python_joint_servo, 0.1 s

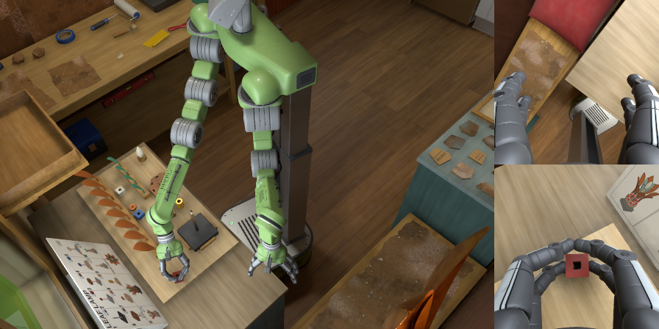R joints -43 43 15 16 43 -52 53, 525 333 57, 14 60 -79, 98 -22 0, 0, tips 18 -8 142, 18 3 140, -18 21 146, -18 -21 146. L joints 65 -42 84 73 132 131 -153, 237 535 189, 8 18 -98, 77 -64 -5, 126, tips 18 74 147, 18 -74 147, -18 -74 147, -18 74 147. Torso joints 824. Base. Camera 502 1039 1540, -23 -56 -80, -88 46 -6
right.servo_j([-0.746, 0.742, 0.261, 0.282, 0.756, -0.910, 0.931])
right.gripper.move(0.000)
right.move_thumb(0.018, -0.008, 0.142)
right.move_index(0.018, 0.003, 0.140)
right.move_middle(-0.018, 0.021, 0.146)
right.move_ring(-0.018, -0.021, 0.146)
left.servo_j([1.140, -0.731, 1.474, 1.278, 2.312, 2.284, -2.670])
left.gripper.move(0.126)
left.move_thumb(0.018, 0.074, 0.147)
left.move_index(0.018, -0.074, 0.147)
left.move_middle(-0.018, -0.074, 0.147)
left.move_ring(-0.018, 0.074, 0.147)
torso.move(0.824)
base.move(0.000, 0.000, 0.000)

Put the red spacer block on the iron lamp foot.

right.servo_j([-0.746, 0.740, 0.268, 0.282, 0.755, -0.914, 0.934])
right.gripper.move(0.005)
right.move_thumb(0.018, -0.020, 0.147)
right.move_index(0.018, 0.020, 0.147)
right.move_middle(-0.018, 0.019, 0.147)
right.move_ring(-0.018, -0.020, 0.147)
